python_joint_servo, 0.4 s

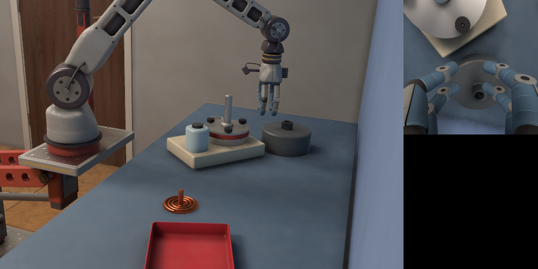R joints -27 33 88 0 59 -83, 853 272 138, 0 0 -100, -33 95 0, 35, tips 18 -25 147, 18 26 147, -18 26 147, -18 -25 147. Torso joints 311. Camera 1111 -1124 551, -30 89 -34, 94 34 4
arm.servo_j([-0.464, 0.570, 1.537, 0.002, 1.036, -1.441])
arm.gripper.move(0.035)
arm.move_thumb(0.018, -0.025, 0.147)
arm.move_index(0.018, 0.026, 0.147)
arm.move_middle(-0.018, 0.026, 0.147)
arm.move_ring(-0.018, -0.025, 0.147)
torso.move(0.311)

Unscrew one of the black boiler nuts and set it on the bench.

arm.servo_j([-0.453, 0.461, 1.753, 0.001, 0.938, -1.260])
arm.move_thumb(0.018, -0.026, 0.147)
